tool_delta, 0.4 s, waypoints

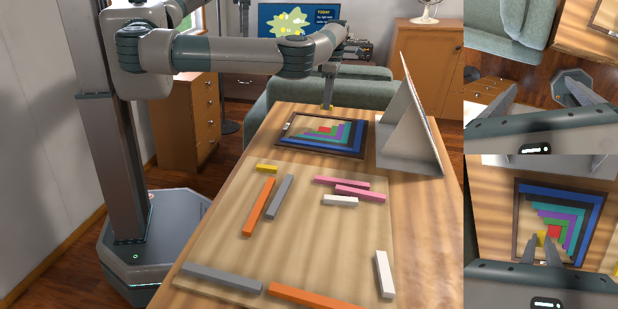R 337 488 1166, 0 100 0, -38 0 -93, 21. L 45 303 1571, 0 100 0, 7 0 -100, 128. Base. Camera 595, -2 51 86, 100 3 0

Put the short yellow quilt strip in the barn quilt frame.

R500500555499501500497 L500501500500500500500 B501500500
